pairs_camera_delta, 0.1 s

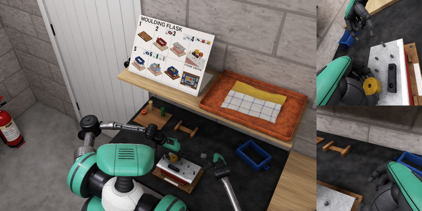R 251 297 1537, -37 41 83, 54 -63 56, 32, tips 15 14 124, 15 79 126, 6 44 74, -10 40 66, -21 39 60. L 82 276 1583, 7 72 69, -100 2 8, 32, tips 15 -22 124, 22 -69 126, 3 -70 125, -13 -62 122, -27 -65 109. Base. Camera 2186, -4 -71 -70

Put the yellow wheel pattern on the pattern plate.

R: position x=+0 y=+0 z=+0 grip=+1 thumb thumb_x=+0 thumb_y=+0 thumb_z=+0 index index_x=+0 index_y=+0 index_z=+0 middle middle_x=+0 middle_y=+0 middle_z=+0 ring ring_x=+0 ring_y=+0 ring_z=-1 little little_x=+0 little_y=+0 little_z=+0 | L: position x=+1 y=+8 z=+8 rotation rx=-0.1 ry=+0.2 rz=-0.1 grip=-15 thumb thumb_x=+1 thumb_y=-16 thumb_z=-4 index index_x=-1 index_y=+11 index_z=-3 middle middle_x=+0 middle_y=+6 middle_z=-2 ring ring_x=+0 ring_y=+0 ring_z=+0 little little_x=+0 little_y=+0 little_z=+0 | base forward=+0 left=+0 turn_left=+0.0
